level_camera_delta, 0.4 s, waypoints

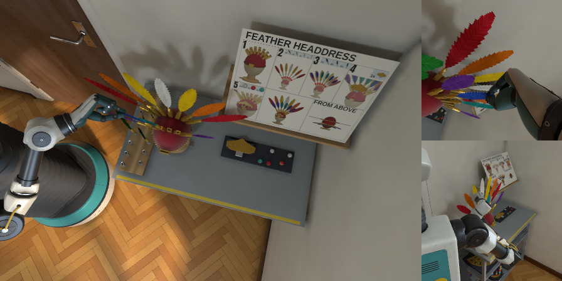R -266 772 317, 88 48 -2, 20 -32 93, 0, tips 16 38 124, 17 51 126, 7 45 62, -11 43 56, -22 42 51. Base. Camera 1171, 1 96 28, 100 -1 0

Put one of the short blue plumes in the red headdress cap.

R503508500500499499500t503512496i501490497m500500500r500500500l500500500 B500500500
